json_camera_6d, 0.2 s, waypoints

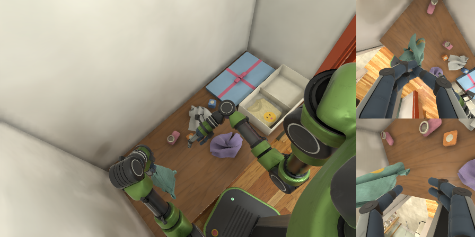R 84 120 1055, -34 64 69, 77 -23 60, 52, tips 0 -36 145, 12 34 147, -12 34 146. L -104 186 844, 15 43 89, 10 -90 42, 0, tips 0 2 145, 12 -5 146, -12 -1 146. Base. Camera 1257, -15 -43 -89
{"right": {"position": [0.084, 0.120, 1.055], "rotation": [-0.542, -0.733, 0.410, 0.767, -0.233, 0.598], "gripper": 0.052, "thumb": [0.000, -0.036, 0.145], "index": [0.012, 0.034, 0.147], "middle": [-0.012, 0.034, 0.146]}, "left": {"position": [-0.104, 0.186, 0.844], "rotation": [-0.983, -0.026, 0.183, 0.102, -0.902, 0.419], "gripper": 0.000, "thumb": [0.000, 0.002, 0.145], "index": [0.012, -0.005, 0.146], "middle": [-0.012, -0.001, 0.146]}, "base": [0.000, 0.000, 0.000]}

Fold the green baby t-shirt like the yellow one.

{"right": {"position": [0.078, 0.147, 1.038], "rotation": [-0.536, -0.786, 0.308, 0.778, -0.318, 0.542], "gripper": 0.055, "thumb": [0.000, -0.037, 0.145], "index": [0.012, 0.035, 0.147], "middle": [-0.012, 0.036, 0.146]}, "left": {"position": [-0.114, 0.169, 0.854], "rotation": [-0.988, 0.051, 0.144, 0.017, -0.899, 0.437], "gripper": 0.000, "thumb": [0.000, -0.020, 0.131], "index": [0.012, 0.012, 0.137], "middle": [-0.012, 0.014, 0.137]}, "base": [0.000, 0.000, 0.000]}
